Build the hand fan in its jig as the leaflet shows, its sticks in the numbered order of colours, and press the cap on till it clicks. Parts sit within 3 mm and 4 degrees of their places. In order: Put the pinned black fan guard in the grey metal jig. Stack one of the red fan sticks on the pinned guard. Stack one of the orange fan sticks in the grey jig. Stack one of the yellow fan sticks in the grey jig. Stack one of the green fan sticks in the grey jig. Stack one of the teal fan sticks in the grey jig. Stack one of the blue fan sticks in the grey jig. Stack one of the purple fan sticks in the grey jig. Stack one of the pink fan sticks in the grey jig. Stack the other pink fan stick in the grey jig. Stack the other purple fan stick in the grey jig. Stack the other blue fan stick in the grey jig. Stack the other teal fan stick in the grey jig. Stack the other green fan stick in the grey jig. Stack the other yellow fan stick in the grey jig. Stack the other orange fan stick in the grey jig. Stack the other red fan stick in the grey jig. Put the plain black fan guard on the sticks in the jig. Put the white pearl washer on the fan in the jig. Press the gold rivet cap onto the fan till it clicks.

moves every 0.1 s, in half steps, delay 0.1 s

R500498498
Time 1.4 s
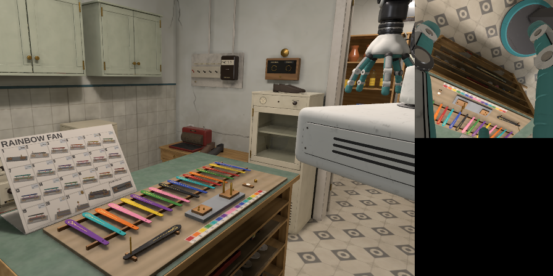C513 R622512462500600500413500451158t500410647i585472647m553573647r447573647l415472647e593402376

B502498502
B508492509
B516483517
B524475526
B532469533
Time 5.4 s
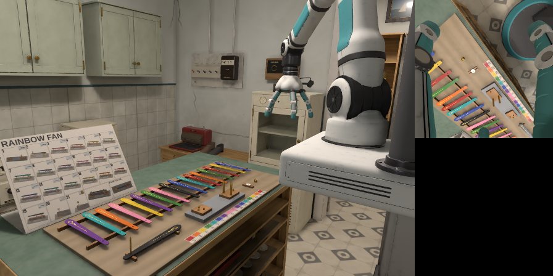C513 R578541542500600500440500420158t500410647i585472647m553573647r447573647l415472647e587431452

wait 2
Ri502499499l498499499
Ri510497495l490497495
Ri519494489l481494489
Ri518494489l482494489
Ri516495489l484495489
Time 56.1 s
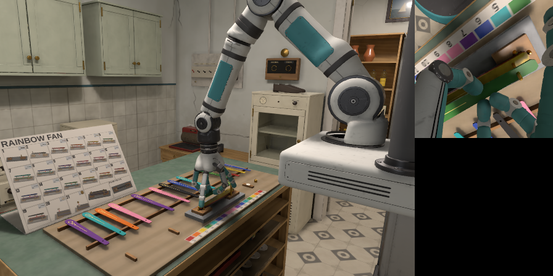C513 R502608487507600497419508559014t500484632i601467639m509512632r491512633l401468640e537454464

R502526500
R502516500
R502506500
hold
hold
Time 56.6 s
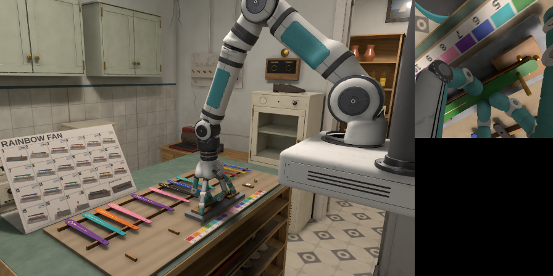C513 R502612487507600497419508559014t500484632i601467639m509512632r491512633l401468640e534457465

Rt500503498i499500500r499498499
R502500500t500501500r500499500
Rt500499500i501500500m500501500r500501500
Ri501500500r499501500
R504498500t500499500m501502500
R504494500t500498500r499502500
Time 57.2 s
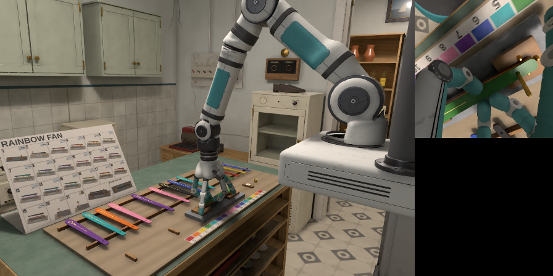C513 R502612487507600497419507559016t500483632i601467639m509513632r491513633l401468640e534457465

R502480500t500496500i501500499m503503500r498503500l498499499
R502464500t500494500i507498495m504505500r496505500l492498495
R504446502500496500500i509497493l490497493
R505438507500490500500i509497493l491497492
R507454523500474500500i506498495l494498494
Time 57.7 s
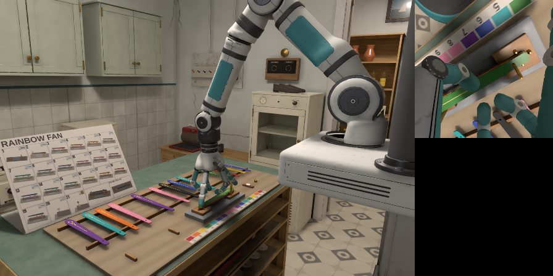C513 R502601488507600498417507556028t500477633i609465633m513518632r487518633l392465634e540450462

R505480543500456502500l496498496
R497494562500442502500i502499498l497499497
R489498573500436502500
R487498579500432504500l499500499
R487500579500432504500
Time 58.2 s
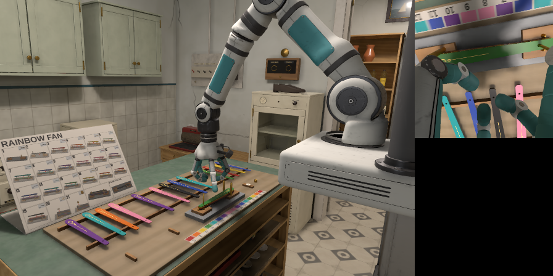C513 R500599504505600500400505506029t500477633i613463629m513518632r487518633l388464629e542452468

R485498579502432504500
R485500579500432504500
R485506579500432504500
R483518578500432504500
R485544577500434502500
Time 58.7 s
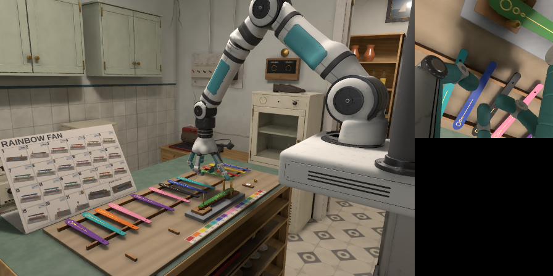C513 R495601526501600501416502445029t500477633i613463629m513518632r487518633l388464629e541461478

R485566571498438502500
R490562553498452502500
R494540536500470502500
R498518516502486502500
hold
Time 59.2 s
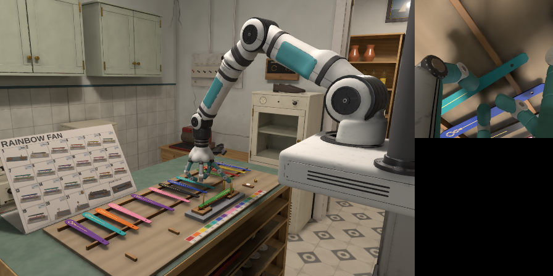C513 R492614539500600499442500418029t500477633i613463629m513518632r487518633l388464629e537475488

hold
hold
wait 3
R500498498
hold
hold
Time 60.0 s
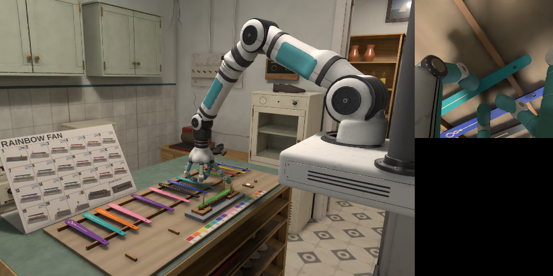C513 R492614539500600500442500418029t500477633i613463629m513518632r487518633l388464629e537475488

hold
R502512500t500504500m498497500r502497500
R502524498500498500500t500505500m497496500r503496500
R502524498t500505500r503496500
R502512500t500505500m497496500r503496500
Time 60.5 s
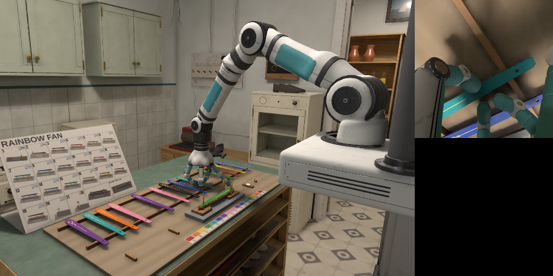C513 R492618539500600500443500418021t500481633i613463629m511515632r489515633l388464629e536477489

Rt500505500m497496500r503496500
Rt500501499m499499499r501499499l500500501
R502498498t500502498i497501502m499498498r502497498l502501502
Ri494502505l506502505
Rt500503499i494502505m499498499l506502505
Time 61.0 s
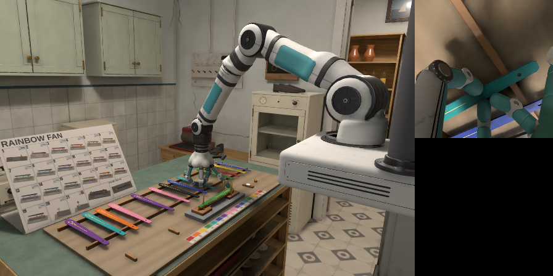C513 R492619539500600500443500418015t500484632i609464632m509513632r491512632l390464631e536478489

Ri494502505l506502505
R502496498i494502505l506502505
R502492498t500503498i494502505m499497498l506502505
R502480500i494502504r501497499l506502505
R502466498500502500500l506502504
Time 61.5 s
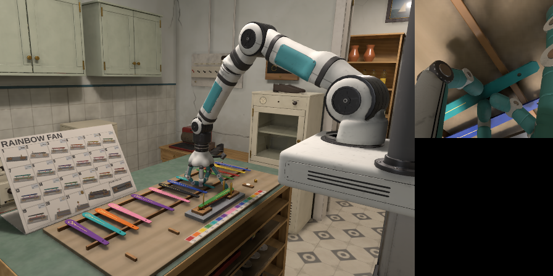C513 R492617539500600500443500418014t500485632i601467639m509513632r492512632l397467637e537476489

R506440485500514500500l506502504
R508420469500528500500i497501502l505502503
R511414445500548500500i496501502l505502503
R515424425498564500500
R516450417498570500500
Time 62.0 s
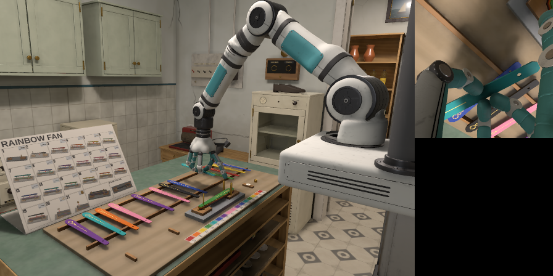C513 R494598528500600500419500442014t500485632i595469642m509513632r492512633l405469642e542459478

R516476417498572500500i499501501m499497499l502500501
R516492417498574500500
R518496418500574500500
R518498416500574500500
R518498416498574500500
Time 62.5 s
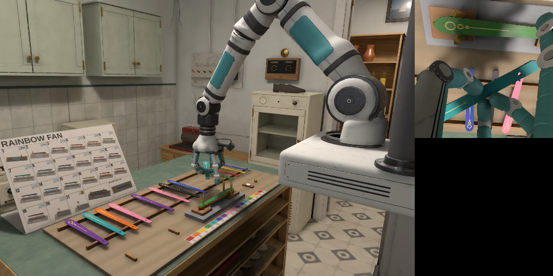C513 R498595505500600501400500507014t500485633i594470643m509512633r492512633l406469643e545449466

R518500420498572500500
R517502425498568500500
R513508443500552500500
R508514463500534500500
R506510483498516500500
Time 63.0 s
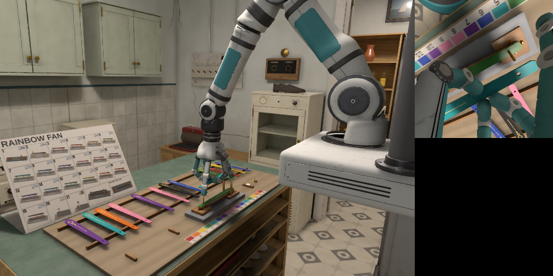C513 R501597488500600501418500557014t500485633i594470643m509512633r492512633l406469643e545446459

Rr500497498
hold
R502498500
R502500500
R504508502500498500500
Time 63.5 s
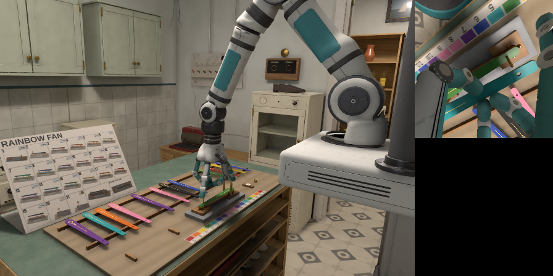C513 R502597487501600500419500558014t500484633i594470643m509512633r492512632l406469643e544446459

R504516502500496500500
R504516502
R504514500
R504514500
R502514500
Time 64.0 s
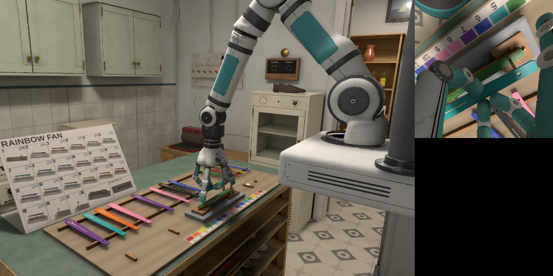C513 R502602487501600500418501557014t500484633i594470643m509512633r492512632l406469643e542449461

R502520500
R502526500m500497498r499497499
R502530500
R502530500
R502524500
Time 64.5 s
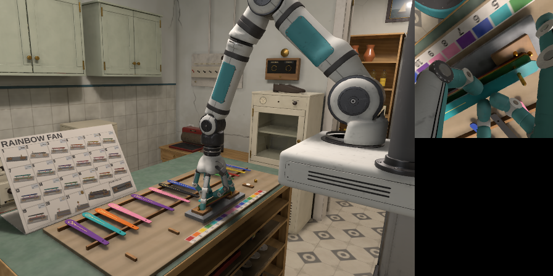C513 R502609487501600500418501557014t500484633i594470643m509512632r491512632l406469643e537454464

R504514500
R504506500
hold
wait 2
R502500500t500502499m500498499r499499500
Rt500500499m500499500r500499500
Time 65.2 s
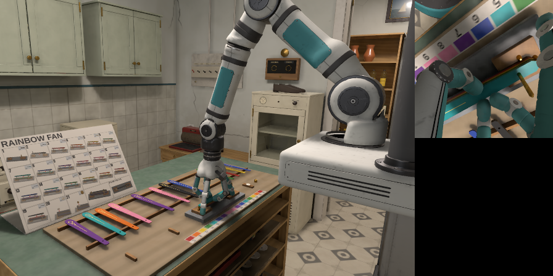C513 R502611487501600500418501557014t500484633i594470643m509512632r491512632l407469643e536455465

Rt500499500m500501500r500501500
Rt500499500m501501500r499501500
Rt500498500m501502500r499502500
R502494500m502502500r498502500
R502480500t500495500i501500499m503504500r497504500l499500499
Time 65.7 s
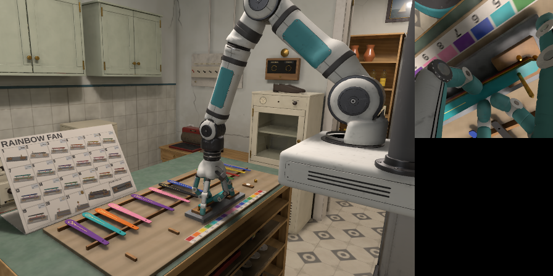C513 R502611487501600500418501557018t500482633i594470643m510514632r490513632l407469643e536455465

R504464500t500495500i510497494m504505500r496505500l495499497
R502448502500496500500i513496491l485496491
R497440510500490500500t500498500i512496491
R489456527500474500500i509497493l485496488
R478480546500456500500i507497494l494499494
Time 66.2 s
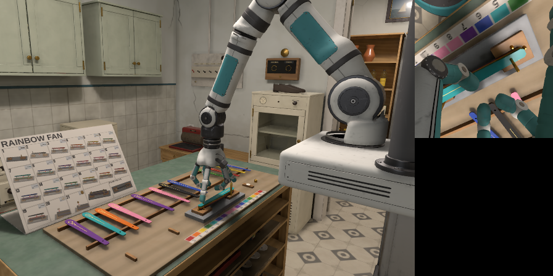C513 R501599490500600500413500549029t500477633i608466634m514518632r487518632l393465634e543448461

R471496559500442500500i505498496
R468500563500436500500l496499496
R468498565500434500500l498499498
R468498565500434502500
R466498564500434502500
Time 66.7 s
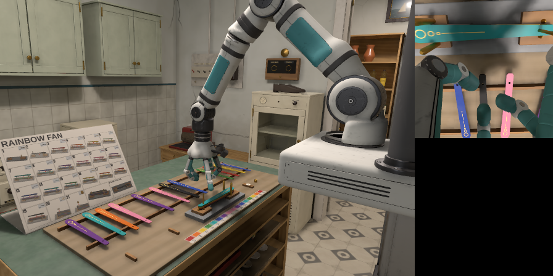C513 R491599507500600500400500492030t500477633i612464630m514518632r487518632l392465633e540455469

R466500564502434500500
R468506565502432500500l496499496
R473518561500432500500
R484544552500436500500l497499498
R495566540502440502500
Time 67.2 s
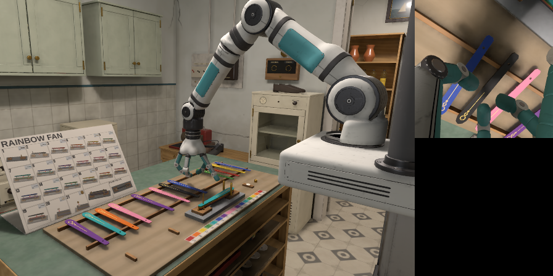C513 R483604523501600500424500435030t500477633i612464630m514519632r487518632l391465633e535466478

R505560525502454502500l496499496
R507540513502470502500l497499497
R505518505502484500500
R504504500500496500500
R502498498
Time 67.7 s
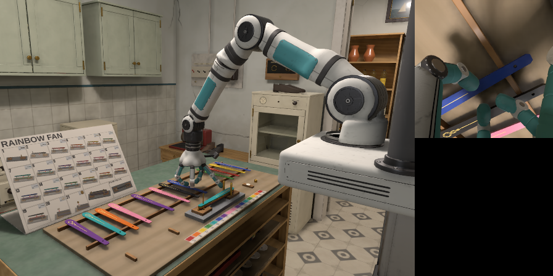C513 R484614527500600500443500418030t500477633i612464630m514519632r487518632l388464629e532473482

hold
R502500500t500502500m499499500r501499500
R502512500t500505500m497496500r503496500
R504524498
R504522498t500505500m497496500r503496500
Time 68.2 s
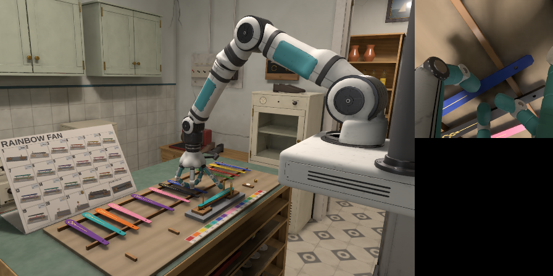C513 R484617527500600500442500418022t500481633i612464630m512516633r489516633l388464629e532475483

R504512498t500505500m497496500r503496500
R502502500t500500499m499500500r501500500
Rt500502499i499500501m498498499r502498499l502500502
Rt500503498i495501504m498497498r502497498l506502505
Ri494502506
Rl506502505
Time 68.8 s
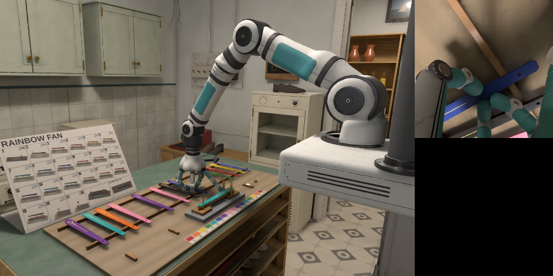C513 R484618527500600500442500418015t500484632i612464630m509513632r491513632l391465632e531476483

Rt500503498i494502505l506502505
R502498498i494502505l506502505
R502492498i494502505l506502505
R502480500i494502505l505502504
R502464500l503501502
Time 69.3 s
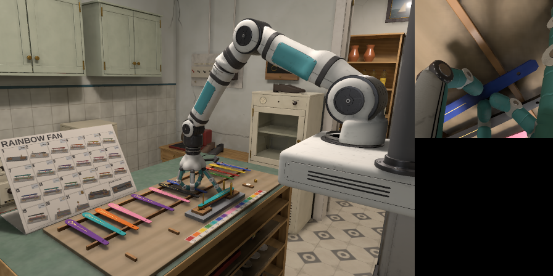C513 R484617527500600500442500418014t500484632i604466637m509512632r492513632l398467638e532475483

R499440494500512500500i499501501l499500499
R495422487500528500500i502500499m499499499r500498499
R499420474500548500500l499500499
R507432459500564500500l501500500
R521458444500572500500m499498499l503501501
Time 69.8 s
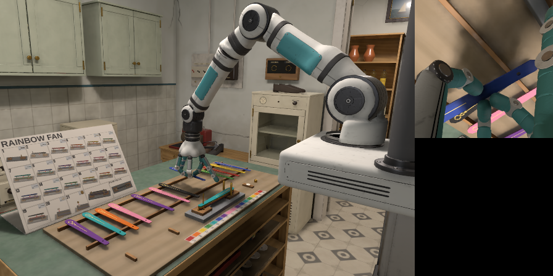C513 R483600523500600500423500437014t500484632i602467638m509513632r491513632l399467639e537462475

R534482436500572500500t500504498i501500499l504501502
R539496430500572500500l505502503
R541498428498574500500i500500499r501497499l504501503
R541498428498574500500
R541498428500574500500
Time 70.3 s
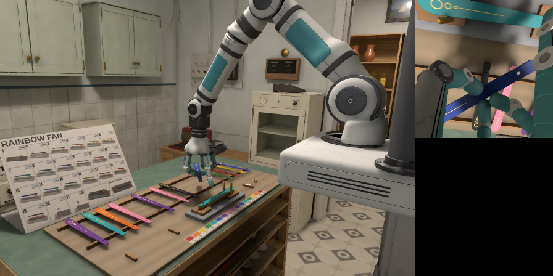C513 R492597504500600500400500500014t500485633i599468641m509513632r491513632l405469642e541452466

R541500430500572500500
R538500434498568500500
R530500451498552500500
R520502470500532500500
R510502485500516500500
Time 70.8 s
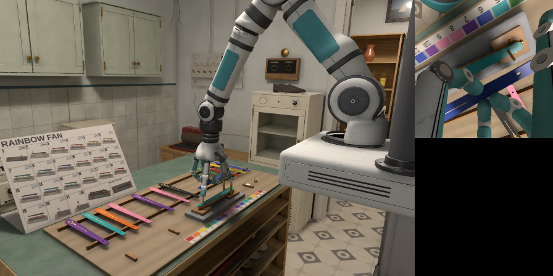C513 R501597488500600501416500555014t500485633i598469642m509513632r492513633l406469643e544446459

Rt500503497r500498499
Ri506498496m500499499l498500499
Ri507497495l497499498
Rl496499497
hold
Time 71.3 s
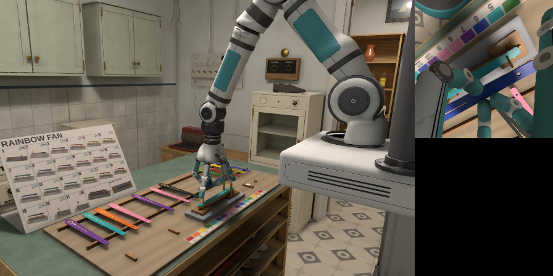C513 R502597487500600500419500559015t500485632i602467638m509513632r492513633l404469642e544446459

R504502502500500498500
R504512502500500496500
R504518502501500494500
R504516500
R504512500
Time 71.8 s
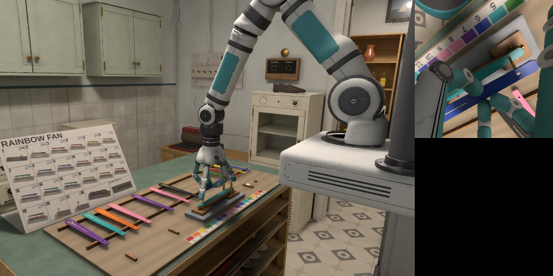C513 R502600487504600501419503559014t500485632i604466637m509513632r492513633l402468640e541449460

R504512500
R504522500
R502536500
R502540500
R502532500
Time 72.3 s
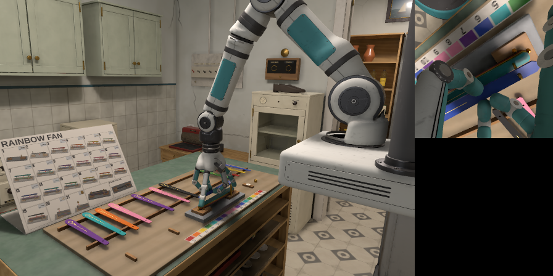C513 R502607487504600501419503559014t500485632i604466637m509513632r491513633l401468640e537454463

R502518500
hold
hold
hold
hold
hold
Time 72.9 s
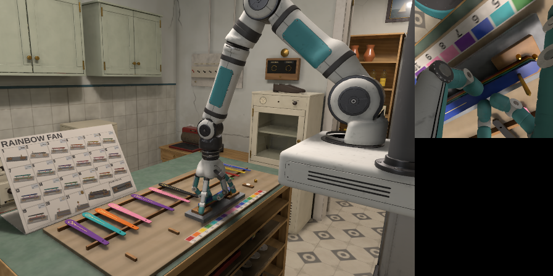C513 R502611487504600501419503559014t500485632i604466637m509513632r491513633l401468640e535455464

R504498502
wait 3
R502500500t500501499m500499500r500498499
Rt500500499m500499500r501500500
Rt500499500m500501500r500501500
Rt500499500m501501500r499501500
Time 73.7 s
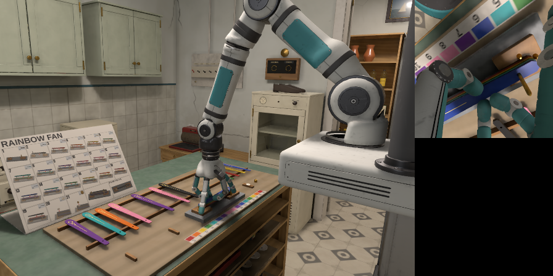C513 R502611488504600501419503559015t500484632i604466637m509513632r491513633l401468640e535455464

Rt500498500m501502500r499501500
R502494500m502502500r498502500
R502482500t500495500m503504500r497505500l499500499
R502464498500496500500t500495500i504499496m503504500r496505500l493498495
R499442494500486500500t500495501i505499496l492497495
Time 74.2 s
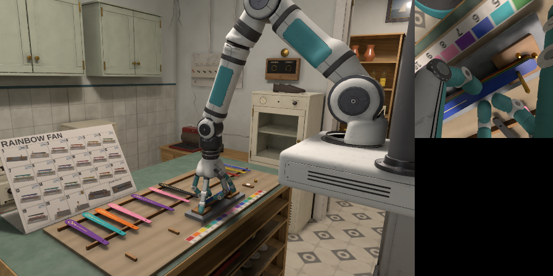C513 R502608488504600501419502558023t500480632i604466637m511516632r489516633l401468639e538453463

R491426489500474502500i507498494l492498494
R474438485500454502500i507498494l490497492
R456464483498436500500i504499496m501501500l493498494
R434486492498428500500i502499498
R421496503498426502500i502499498l499500499
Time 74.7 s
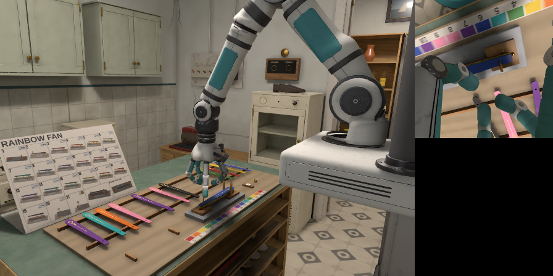C513 R494595484502600502402502522030t500477633i611464631m513518632r487519633l388463630e541448456

R417498506498426502500
R417502506500426502500
R416522508500428502500
R416546508498428502500
R416566508498428502500
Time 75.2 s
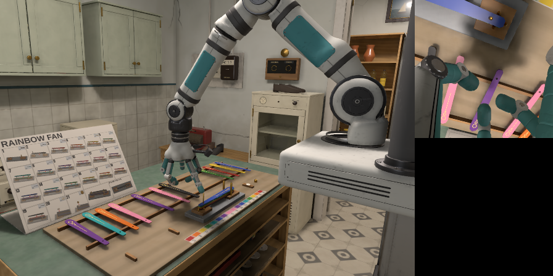C513 R471598486501600501411501454030t500477633i613463629m514519632r487519633l387464629e528459458

R423574507498432502500
R443562505500450502500
R465540504500468502500
R486518502500484502500
hold
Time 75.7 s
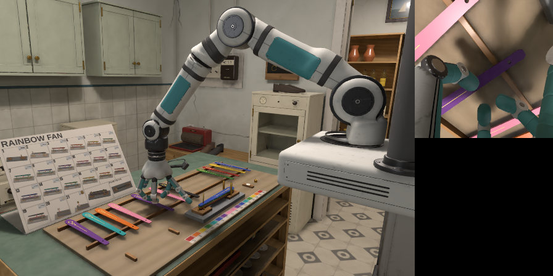C513 R454614487501600500442500419030t500477633i613463629m514519632r487519633l387464629e517475461

R502498500
hold
R502500500t500502500m499499500r501498500
R508512503500498502500t500505500m497496500r503496500
R513524508500496502500t500505500r503496500
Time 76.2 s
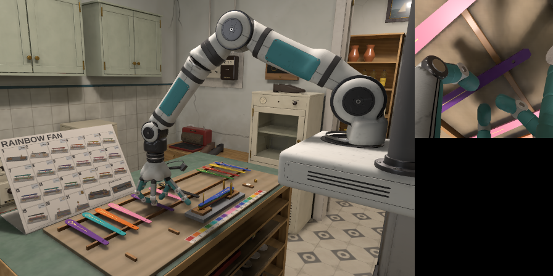C513 R454615487500600500443500418027t500479633i613463629m513518632r488518633l387464629e517476461

R511522505t500505500m497496500r503495500
R506512503t500505500m497496500r503495500
Rt500504500m497496500
Rt500502499i499500501m499499499r501498499l501500501
Rt500503497i496501504m499498498r502497497l505502505
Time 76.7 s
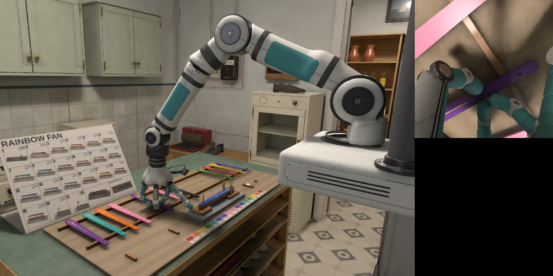C513 R455618488500600500444500417015t500484633i614463628m509513633r491513634l387464629e516478462

Ri493502506l506502505
Rt500504498i493503507m499497498r502496498l506502505
Rr501497499l506502505
R502498500i494502505l506502505
R502492500i494502505l506502505
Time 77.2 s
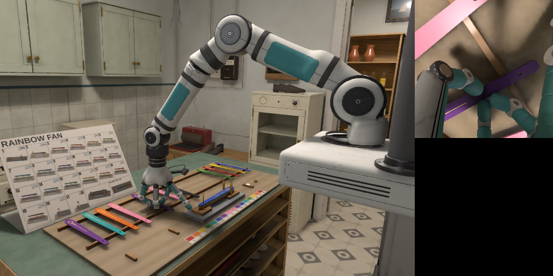C513 R455618488500600500444500417014t500485633i607465634m509513632r492512632l395466636e516478462

R502480498i494502505
R504464498i494502505l502500501
R516438500500512500500i497501502l500500499
R530420502500528500500
R550420500500548500500
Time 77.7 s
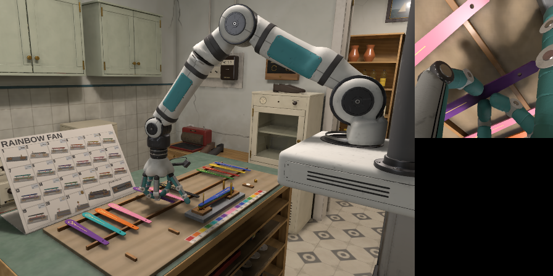C513 R458606488500600500436500423014t500485633i601467639m509513632r492512633l402468641e522468460

R566436500500564500500i498501501
R577462499500572500500
R579484499500574498500i497501502
R577496499498574498500i496501502
R575498499498574500500
